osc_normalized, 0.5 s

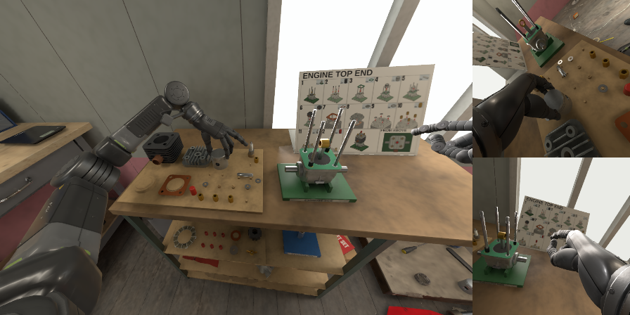R 528 -191 181, 29 48 -82, 92 9 38, 0, tips 33 78 94, 29 110 121, 5 40 64, -10 38 59, -22 37 55. L 533 307 67, 0 0 -100, -20 98 0, 50, tips 11 -18 128, 24 -84 128, 2 -82 130, -17 -145 97, -38 -123 85. Base. Head 25 30. Camera 169 38 409, 68 36 -64, 41 -91 -8

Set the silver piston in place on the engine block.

[0.001, 0.002, 0.000, 0.000, 0.000, 0.000, 1.00, 0.000, 0.000, 0.000, 0.000, 0.000, 0.000, 0.000, 0.000, 0.000, 0.000, 0.000, 0.000, 0.000, 0.000, 0.000, 0.000, -0.012, 0.133, -0.002, 0.002, 0.014, 0.28, -0.007, -0.010, -0.001, -0.001, 0.016, 0.002, 0.000, 0.000, 0.000, 0.000, 0.000, 0.000, 0.000, 0.000, 0.000, 0.000, 0.000, 0.000, 0.000, 0.000]
